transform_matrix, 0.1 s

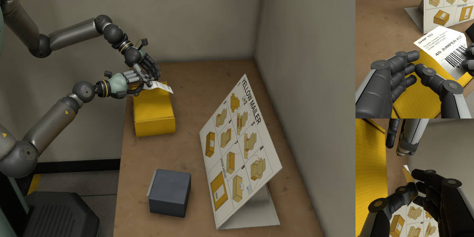R 560 183 180, 83 52 -20, 18 10 98, 0, tips 0 -5 144, 23 5 145, 0 8 147, -23 1 143. L 582 266 147, 69 -45 -56, -44 -88 16, 0, tips 0 9 145, 23 -2 146, 0 -6 148, -23 -2 146. Base. Camera 742 -887 942, -4 75 -66, 100 4 -2
right matrix: -0.531 0.176 0.829 0.560 0.847 0.096 0.523 0.183 0.012 0.980 -0.200 0.180; gripper: 0.000; thumb: 0.000 -0.005 0.144; index: 0.023 0.005 0.145; middle: 0.000 0.008 0.147; ring: -0.023 0.001 0.143
left matrix: 0.565 -0.445 0.695 0.582 -0.139 -0.881 -0.451 0.266 0.813 0.158 -0.560 0.147; gripper: 0.000; thumb: 0.000 0.009 0.145; index: 0.023 -0.002 0.146; middle: 0.000 -0.006 0.148; ring: -0.023 -0.002 0.146
base: 0.000 0.000 0.000

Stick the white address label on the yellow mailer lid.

right matrix: -0.534 0.176 0.827 0.561 0.846 0.097 0.525 0.181 0.013 0.980 -0.201 0.180; thumb: 0.000 0.005 0.139; index: 0.023 0.003 0.145; middle: 0.000 -0.004 0.142; ring: -0.023 0.001 0.144
left matrix: 0.565 -0.445 0.695 0.582 -0.139 -0.881 -0.452 0.265 0.813 0.159 -0.560 0.147; thumb: 0.000 0.006 0.143; index: 0.023 -0.001 0.145; middle: 0.000 -0.003 0.146; ring: -0.023 -0.002 0.145
